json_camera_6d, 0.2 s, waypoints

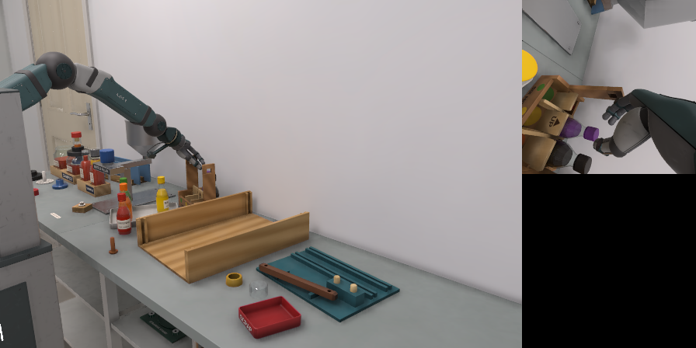R -224 -33 1603, 67 71 21, -3 -26 96, 36, tips 15 21 125, 24 72 125, 7 73 126. Base. Camera 555, 0 -97 -26
{"arm": {"position": [-0.224, -0.033, 1.603], "rotation": [-0.741, 0.653, 0.157, -0.028, -0.263, 0.964], "gripper": 0.036, "thumb": [0.015, 0.021, 0.125], "index": [0.024, 0.072, 0.125], "middle": [0.007, 0.073, 0.126]}, "base": [0.000, 0.000, 0.000]}

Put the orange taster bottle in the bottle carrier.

{"arm": {"position": [-0.259, -0.043, 1.583], "rotation": [-0.728, 0.672, 0.137, -0.063, -0.264, 0.963], "gripper": 0.036, "thumb": [0.015, 0.021, 0.125], "index": [0.024, 0.073, 0.125], "middle": [0.007, 0.073, 0.126]}, "base": [0.000, 0.000, 0.000]}
